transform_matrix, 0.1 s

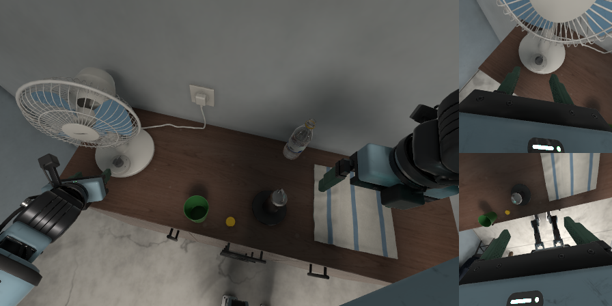R 431 29 383, 0 0 -100, 0 -100 0, 110. L 393 622 180, 59 32 -74, 40 -91 -8, 60. Camera 270 248 745, 44 5 -89, 22 -97 6
right matrix: 1.000 0.000 0.001 0.431 0.000 -1.000 0.001 0.029 0.001 -0.001 -1.000 0.383; gripper: 0.110
left matrix: 0.699 0.398 0.594 0.393 0.247 -0.914 0.322 0.622 0.671 -0.078 -0.737 0.180; gripper: 0.060

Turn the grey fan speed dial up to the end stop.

right matrix: 1.000 0.000 0.001 0.431 0.000 -1.000 0.000 0.029 0.001 0.000 -1.000 0.383
left matrix: 0.604 0.453 0.656 0.403 0.259 -0.890 0.376 0.618 0.754 -0.057 -0.655 0.143
